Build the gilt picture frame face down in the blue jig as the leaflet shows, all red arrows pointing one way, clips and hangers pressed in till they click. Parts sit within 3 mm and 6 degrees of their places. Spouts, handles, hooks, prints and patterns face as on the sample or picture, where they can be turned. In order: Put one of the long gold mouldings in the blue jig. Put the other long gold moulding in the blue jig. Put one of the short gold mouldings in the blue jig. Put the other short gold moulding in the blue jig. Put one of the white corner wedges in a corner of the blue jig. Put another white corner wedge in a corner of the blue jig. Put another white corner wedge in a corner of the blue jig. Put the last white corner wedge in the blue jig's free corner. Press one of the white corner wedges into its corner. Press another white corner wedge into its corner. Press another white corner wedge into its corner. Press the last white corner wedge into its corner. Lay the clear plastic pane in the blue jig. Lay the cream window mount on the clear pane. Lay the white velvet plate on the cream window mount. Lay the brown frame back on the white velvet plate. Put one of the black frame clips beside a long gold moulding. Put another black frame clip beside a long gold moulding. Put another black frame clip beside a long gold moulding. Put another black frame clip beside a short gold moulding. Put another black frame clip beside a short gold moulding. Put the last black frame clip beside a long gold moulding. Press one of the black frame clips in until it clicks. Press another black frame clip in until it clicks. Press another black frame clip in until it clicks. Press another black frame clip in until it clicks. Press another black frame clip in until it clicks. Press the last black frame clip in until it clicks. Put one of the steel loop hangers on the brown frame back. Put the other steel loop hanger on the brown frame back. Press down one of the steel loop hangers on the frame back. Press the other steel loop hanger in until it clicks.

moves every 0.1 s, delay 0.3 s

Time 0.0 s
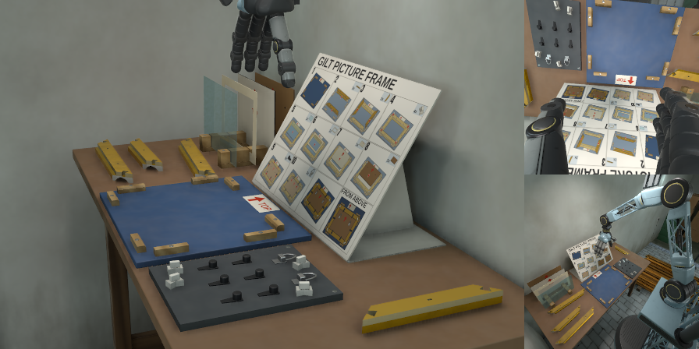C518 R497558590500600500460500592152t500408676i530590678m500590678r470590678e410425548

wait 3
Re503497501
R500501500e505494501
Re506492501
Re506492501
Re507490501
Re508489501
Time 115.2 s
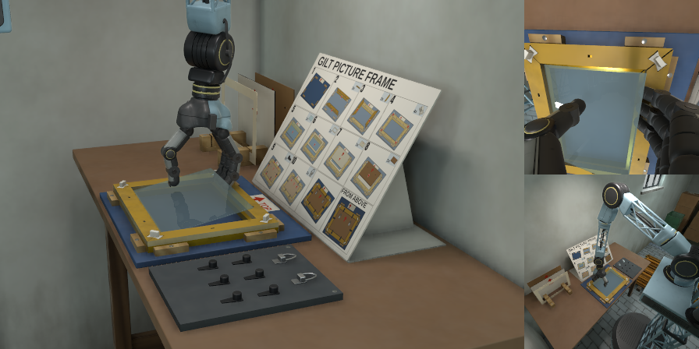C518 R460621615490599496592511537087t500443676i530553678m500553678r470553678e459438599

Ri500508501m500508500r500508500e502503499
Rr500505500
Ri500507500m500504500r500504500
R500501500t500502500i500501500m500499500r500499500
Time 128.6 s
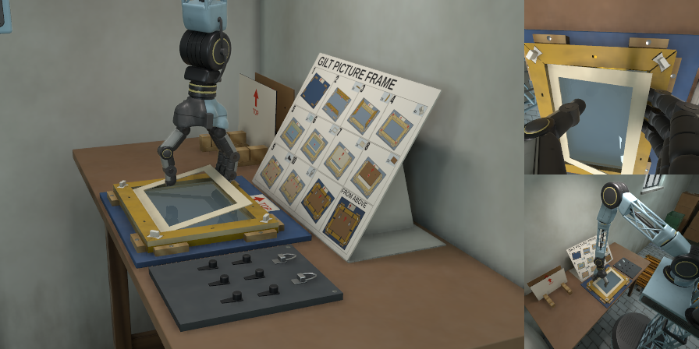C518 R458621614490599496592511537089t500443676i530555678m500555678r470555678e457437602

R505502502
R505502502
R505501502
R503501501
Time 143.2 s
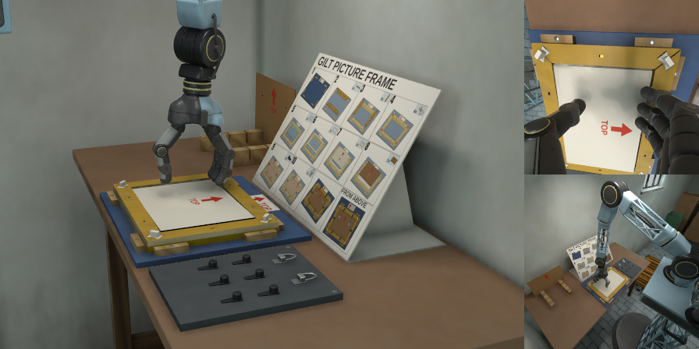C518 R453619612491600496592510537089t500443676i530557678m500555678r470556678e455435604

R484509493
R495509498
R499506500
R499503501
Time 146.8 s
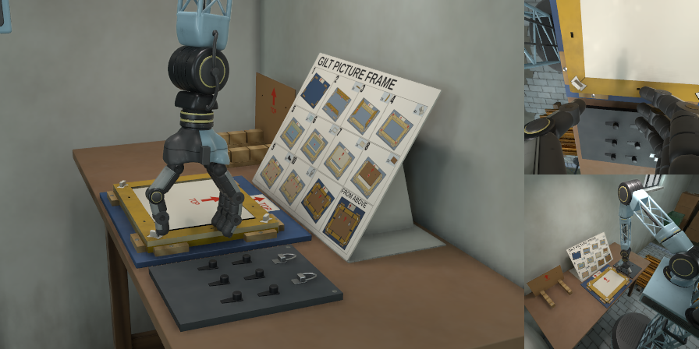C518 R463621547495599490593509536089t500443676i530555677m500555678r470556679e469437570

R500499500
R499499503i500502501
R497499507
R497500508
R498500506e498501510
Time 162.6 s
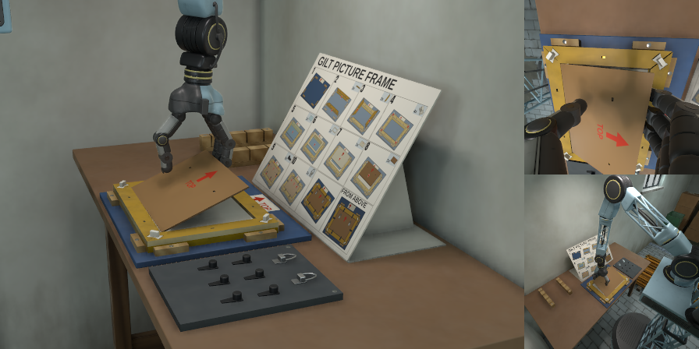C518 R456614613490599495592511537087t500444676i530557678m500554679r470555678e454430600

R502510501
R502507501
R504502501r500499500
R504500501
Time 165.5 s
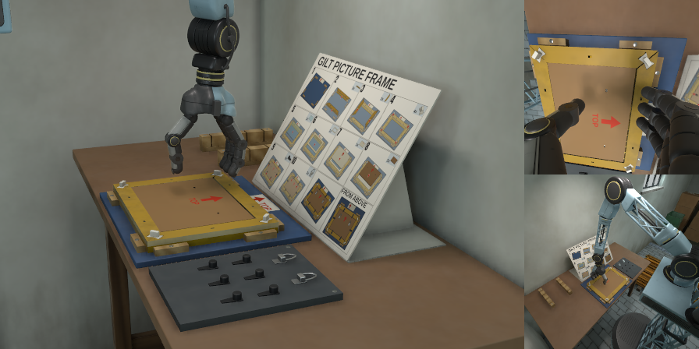C518 R462614616490599496592511537096t500440677i530562679m500559679r470562679e456432598

Ri500518488r500520486
Rt500496499i500510492r500512490
Rt500498499
R500499499t500500499m500498500
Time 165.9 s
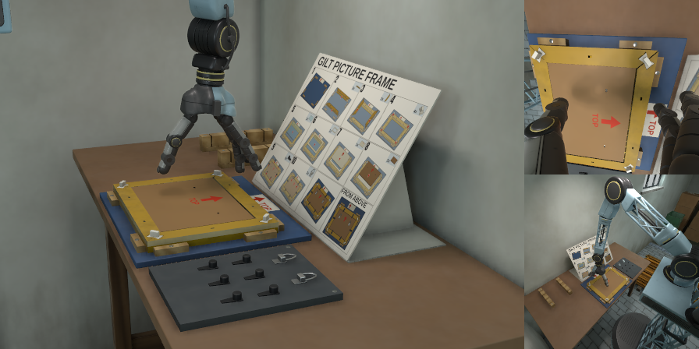C518 R462614616490599496592511537152t500410677i530618663m500588679r470616664e456432598

R502495494500502500500t500504500m500495500
R505491486500505499500t500508500m500492500
R509493472500510499500t500510500m500491500
R512498460501513499500t500510499m500490499
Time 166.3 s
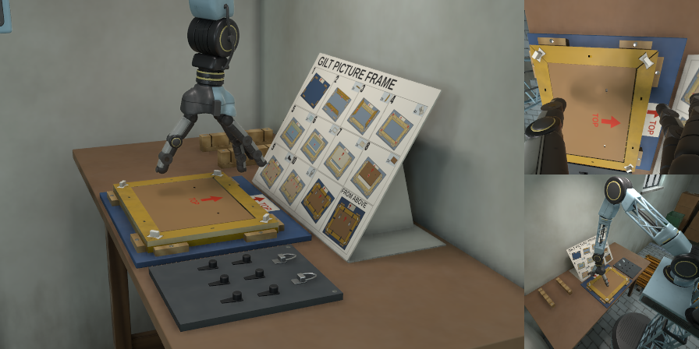C518 R462614615490599496592511537152t500409676i530624657m500589678r470624657e456432598

R516503450501516499500t500509499m500490499
R518504446500518499500t500507499m500490499
R517505445500519499500t500506500m500490500
R516505446500518498500t500506500m500490500
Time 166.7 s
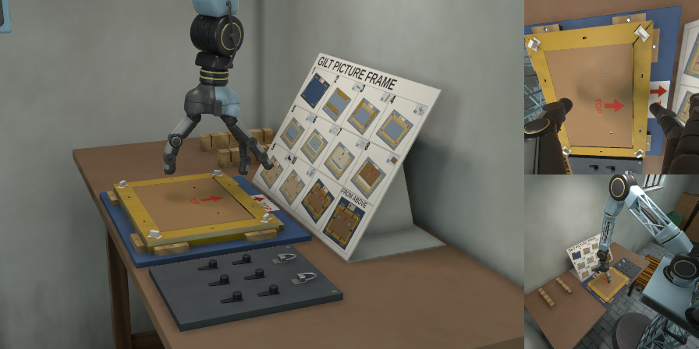C518 R466612603491600498597509523132t500421676i530625657m500576678r470624657e458429590

R517505446500518498500t500507500m500489500
R517505446500518499500t500508500m500489500
R518505446499518499500t500508499m500488500
R517505446499518498500t500509500m500488501
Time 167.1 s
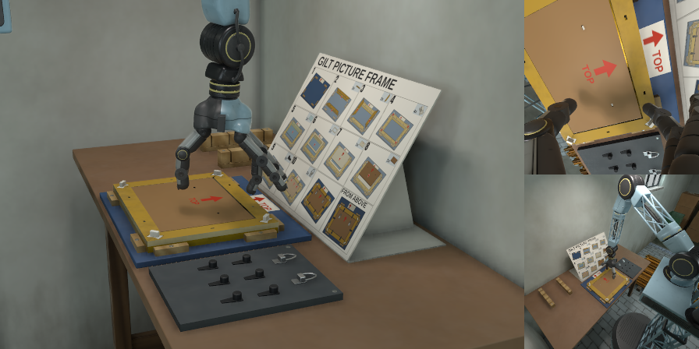C518 R473614581493600500600507497112t500428676i530625657m500564678r470624657e464430573

R517505446499518498500t500509500m500488496
R516505446500518498500t500509500m500489490
R517505446500518499500t500509500m500489485
R517505446499518499500t500509500m500491487
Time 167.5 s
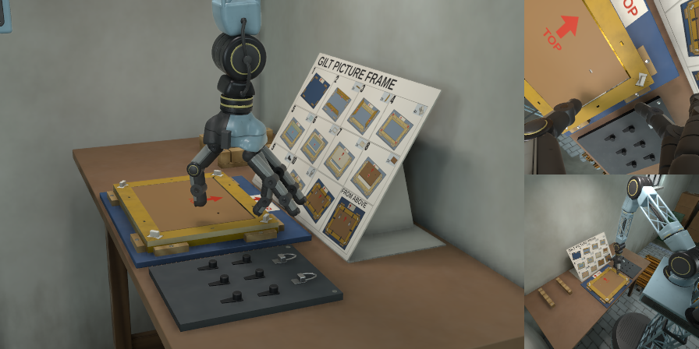C518 R481616559495600501596505471089t500437676i530625657m500549678r470624657e468432555

R518505447499518498500t500509498m500491492
R517505447499518498500t500510493m500490497e498508460
R517505446499518498500t500511488m500492499e497508461
R516505446498518499500t500511484e496509464
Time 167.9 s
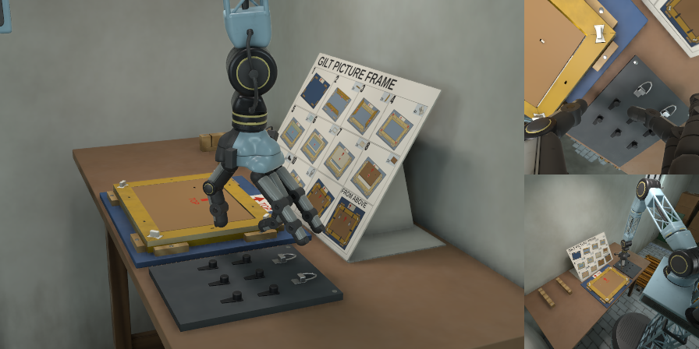C518 R488618537497600502585504448064t500447676i530625657m500534662r470624657e469434536

R515506451498517499500t500510488e496510469
R514508457499515499500t500509493m500499500e498512474
R510511470499510499500t500507498e501513484
R505513484499505499500t500506500e503513492
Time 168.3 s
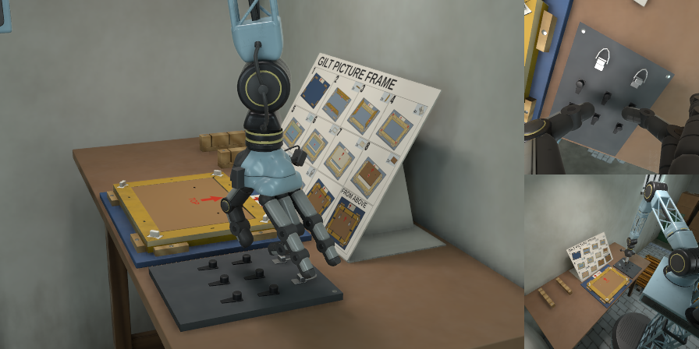C518 R495620515499600501569501428040t500462662i530625657m500526660r470624657e468438520

R501510496t500494504m500499500e503509499
R500503499t500503501
R500499500500500500500
hold
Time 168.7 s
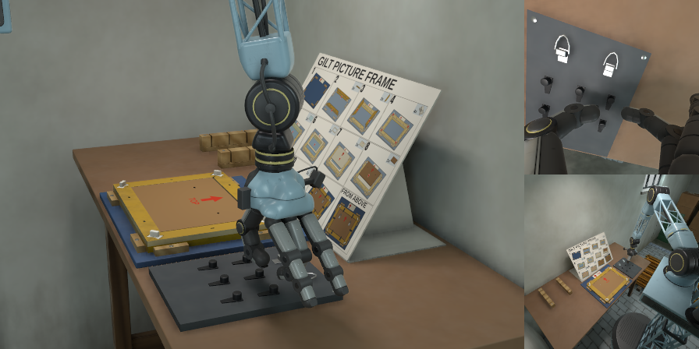C518 R499625505500600500559500419031t500470657i530625657m500525660r470624657e468444511

hold
R500509501
R500518502
R500522502500499500500
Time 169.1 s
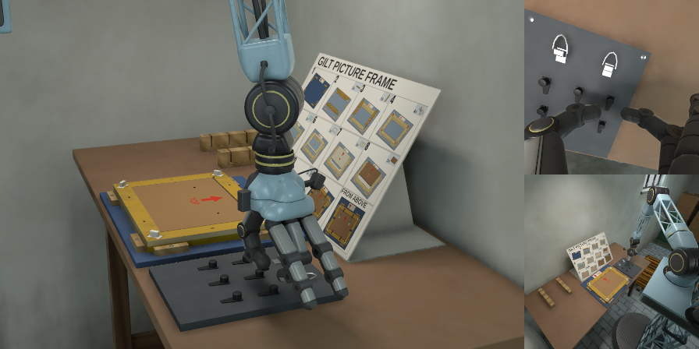C518 R499625505500600500559500419029t500472658i530625657m500524660r470624657e469444511

R501517501
R500510501
hold
hold
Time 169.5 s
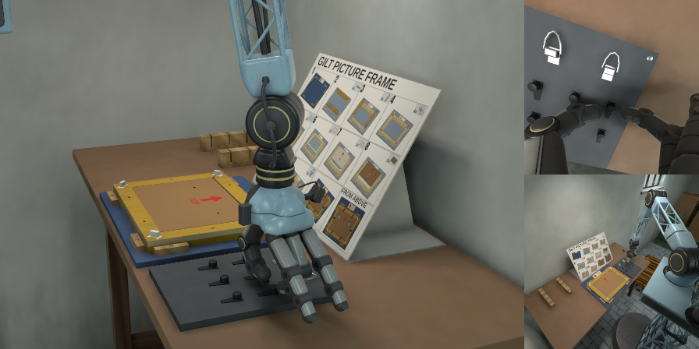C518 R499632505499600500560500420028t500473658i530625657m500524660r470624657e470449511

R500499500
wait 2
Rt500503500m500496500
Rt500504500m500495500
Rt500504500m500495500
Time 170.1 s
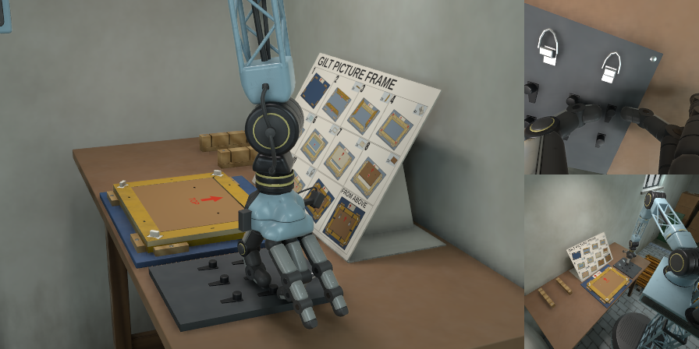C518 R499633505500600500560500420028t500473658i530625657m500524660r470624657e471452511

Rt500504500m500495500
Rt500504500m500495500
Rt500504500m500495500
Rt500504499m500495500
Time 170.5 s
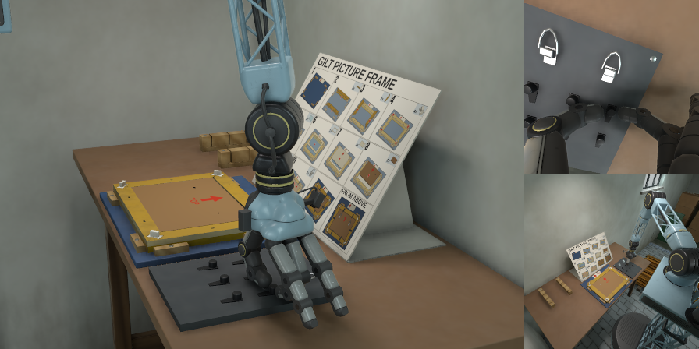C518 R499633506500600500560500420020t500476658i530625657m500519660r470624657e471452511

Rt500504499m500495500
Rt500501499m500497499
Rt500503497i500495504m500493495r500496504
Rt500506496i500493506m500488493r500493506
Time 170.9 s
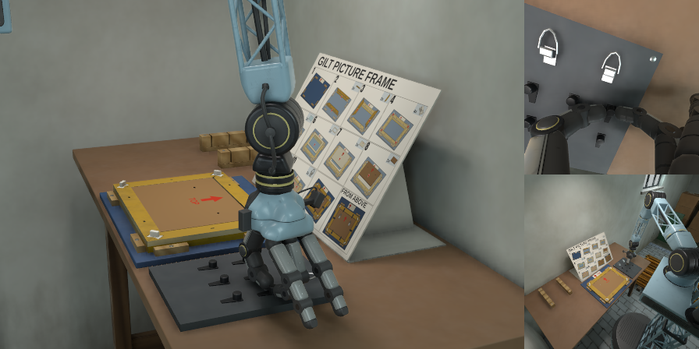C518 R499633505500600500560500420012t500480659i530625657m500515661r470624657e471452511

Rt500507496i500492506m500486492r500493506
R499495500t500508497i500492506m500485492r500492506
R499486501i500492506r500492506
R498478507i500492505r500492506
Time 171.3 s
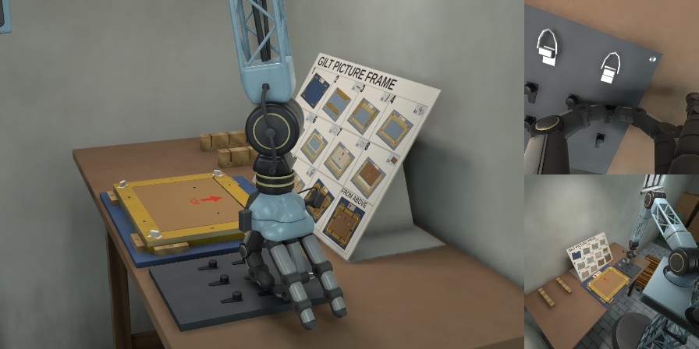C518 R499634505500600500560500420010t500481657i530620661m500514660r470620661e471452511

R495476519i500492505r500492505
R493480536i500492505r500492505
R490487553i500492505r500492505
R488492564i500492504r500492505
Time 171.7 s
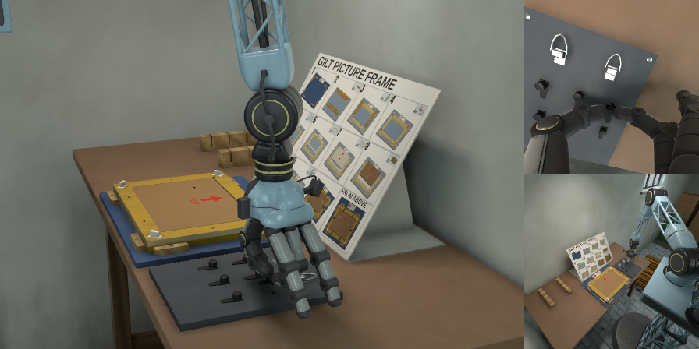C518 R499627507500600500560500420009t500481658i530610668m500513660r470611668e470447512

R487495567i500491504
R488495567
R488495567
R487495567
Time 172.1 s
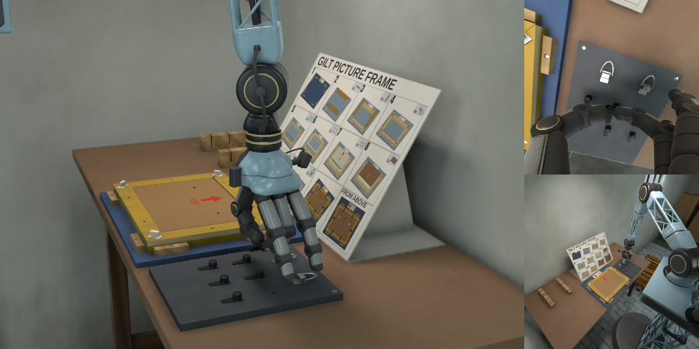C518 R494622529500600500560500420009t500481658i530600673m500513660r470601674e471440528

R487495567
R488494567
R488494567
R487495567
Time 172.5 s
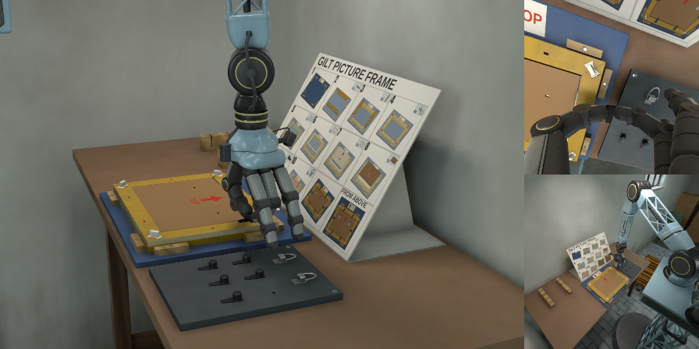C518 R489620556500600500560500420009t500481658i530595675m500513660r470599675e471437552

R487495567
R488495567
R488494567
R487496566
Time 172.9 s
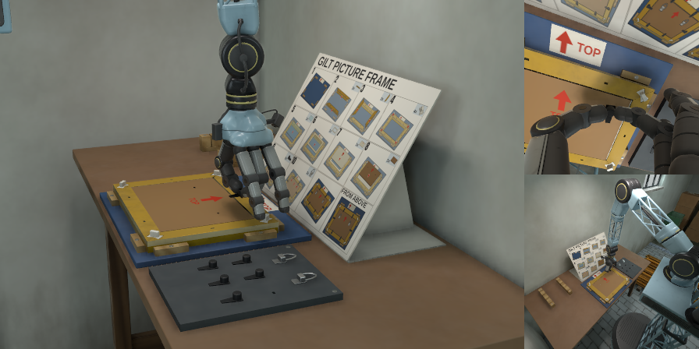C518 R483618583500600500560500420009t500481658i530595675m500513660r470599675e466435577

R488499564
R490507551
R494516531
R497518512
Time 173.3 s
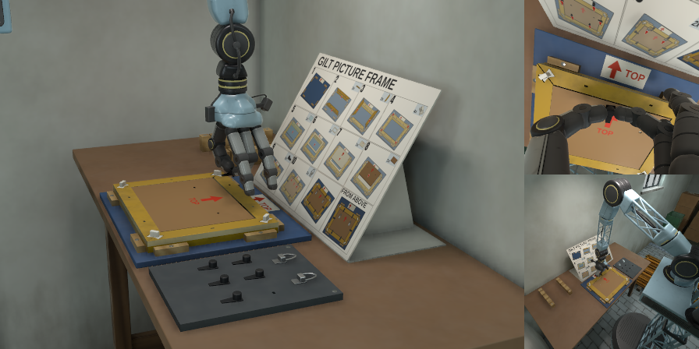C518 R478616610500600499560500420009t500481658i530595675m500513660r470599675e456434600

R500510503
R500503500
Rt500507497i500499501m500485491
hold
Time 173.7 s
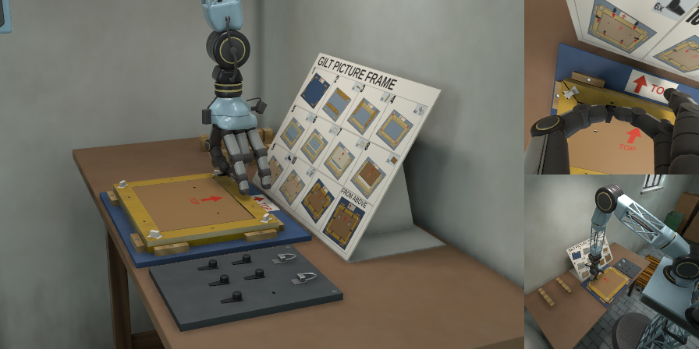C518 R476622622500600499560500420009t500481658i530595675m500513660r470599675e451439612

Ri500509496r500507496
Ri500509496r500508495
Ri500509495r500508495
Ri500508495r500508495
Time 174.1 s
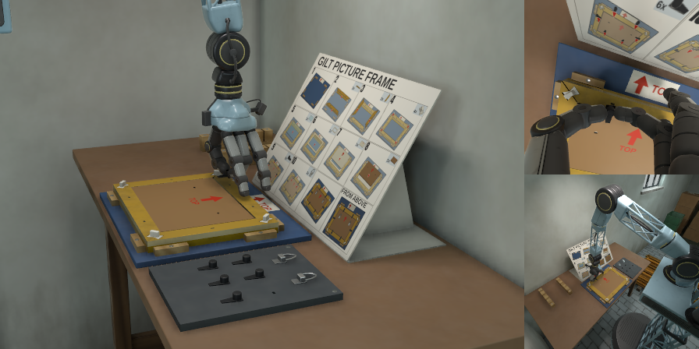C518 R476622622500600500560500420009t500481658i530595676m500513660r470599675e452440612

Ri500508495r500508495
Ri500508495r500508494
Ri500508495r500508494
Ri500508494r500508494
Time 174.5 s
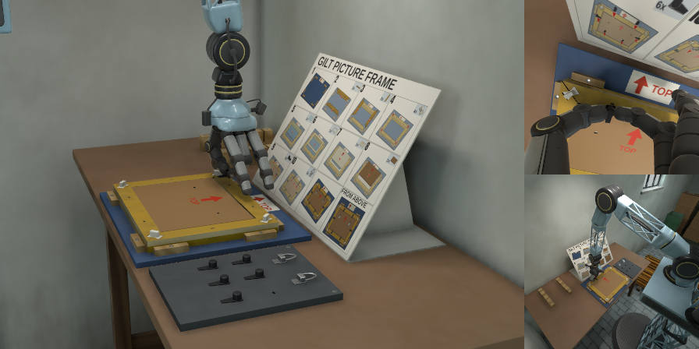C518 R476622622500600500560500420009t500481658i530607670m500513660r470610669e452440612

hold
hold
R501503499500506501500e503503498
R501506497499511501500
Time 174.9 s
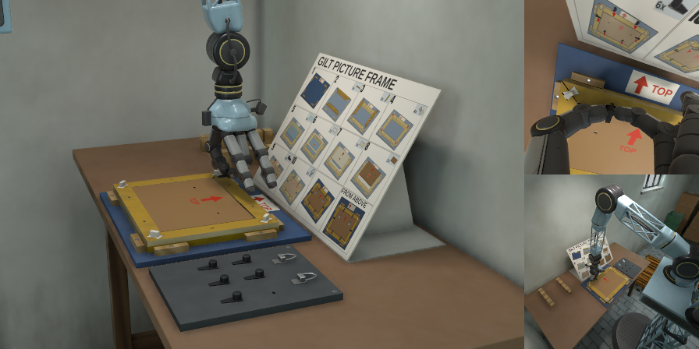C518 R476622622500600500560500420009t500481658i530617663m500513660r470620661e452440612

R501508497499510501500
R500508499499507501500
R500507499
R500507499500501500500
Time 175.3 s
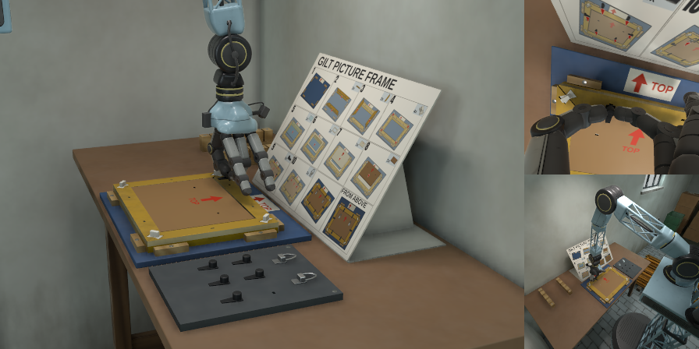C518 R476624621499600499552500415009t500481658i530619662m500513660r470621660e453441612

hold
hold
hold
hold
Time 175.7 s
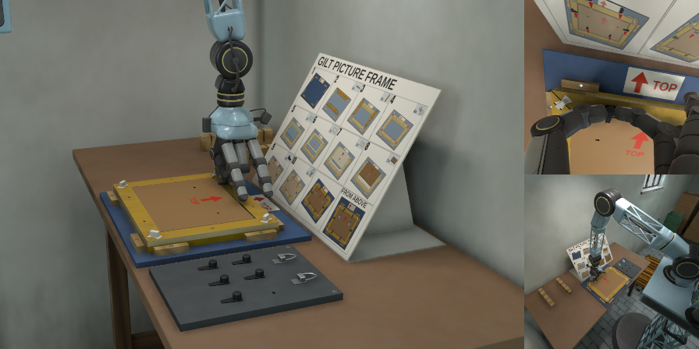C518 R476627621498600498548500412009t500481658i530619662m500513660r470621660e453444613

R500501500t500505498i500503497m500489494r500502498
Rt500502499i500501499m500496498r500501499
Rt500499500i500499501m500501500r500499500
hold
Rt500499500i500499501m500501500r500502499
Rt500499500
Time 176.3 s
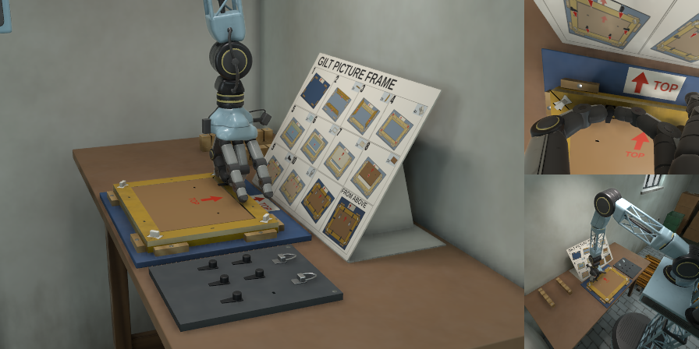C518 R476627621498600499548500412009t500481658i530620660m500513661r470621660e453444613

Rt500497500m500503500
R500499499t500492500i500502499m500509499r500503497
R501489496t500491500i500504497m500510499r500503497
R501480490500501500500t500495500i500504497m500507500r500503497
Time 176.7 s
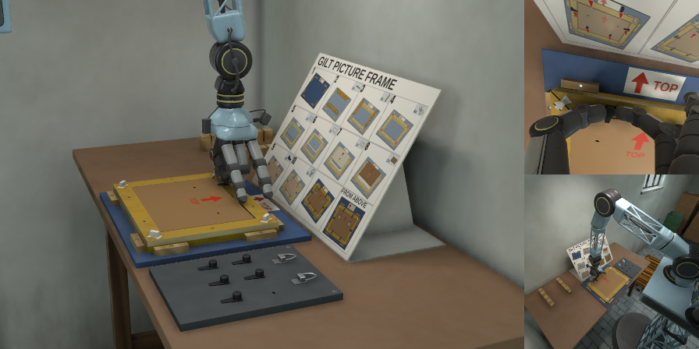C518 R476627621498600499548500412012t500479658i530619662m500515661r470619662e453444613

R504481470t500499500i500503497m500503500r500503498
R506491448500502500500t500501500
R508499434500503500500i500502499
R509503431501503500500
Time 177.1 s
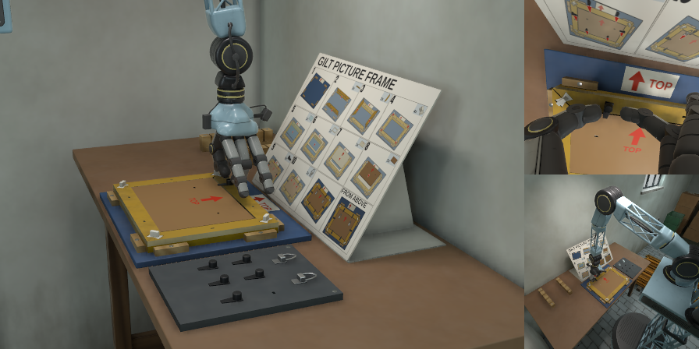C518 R476623619498600499548500412029t500472658i530622659m500524660r470623658e453441611

R508503432501503500500
R508503431500503500500
R508503431500503500500
R507503432500503500500
